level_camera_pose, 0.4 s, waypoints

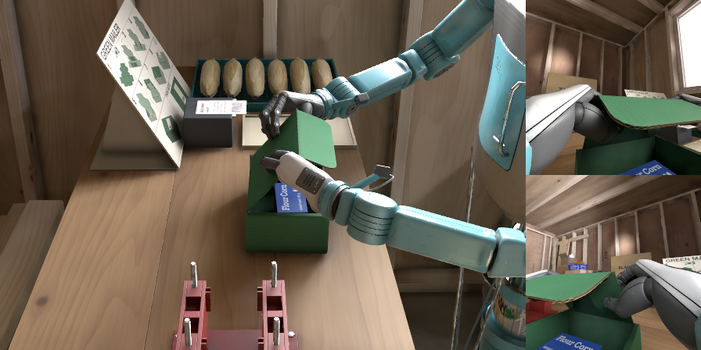R 35 632 1299, -32 41 -85, -79 -62 -1, 2, tips 16 41 122, 21 58 124, 4 58 123. L 34 633 1168, -33 41 85, 79 62 1, 5, tips 15 -39 123, 21 -59 124, 4 -60 124. Base. Camera 772, 0 48 88, 100 0 0
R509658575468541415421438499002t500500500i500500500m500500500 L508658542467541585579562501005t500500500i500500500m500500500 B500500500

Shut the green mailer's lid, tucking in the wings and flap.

R510661575464538415428431499000t501511496i499489496m500496499 L510661542463538584572569500000t503490496i499509498m500504498
